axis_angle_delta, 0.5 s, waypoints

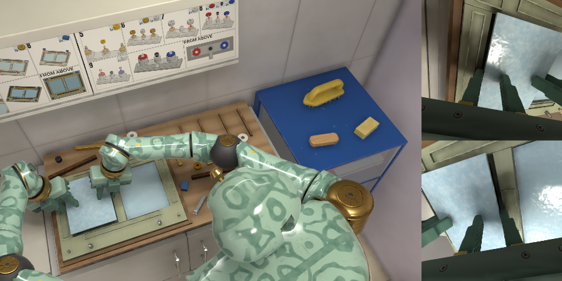R 569 171 900, 8 32 -94, -23 -91 -33, 29. L 594 277 900, -8 -33 -94, -22 -92 34, 29. Base. Camera -63 239 1938, 48 -34 -81, -57 -82 1

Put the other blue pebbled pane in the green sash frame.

right position: 0.0 0.2 -0.2; rotation: 0.70 0.23 -0.68 0.8; gripper: 2.8
left position: -0.1 -0.4 -0.3; rotation: -0.72 0.40 -0.57 0.9; gripper: 2.8
base: 0.0 0.0 0.0
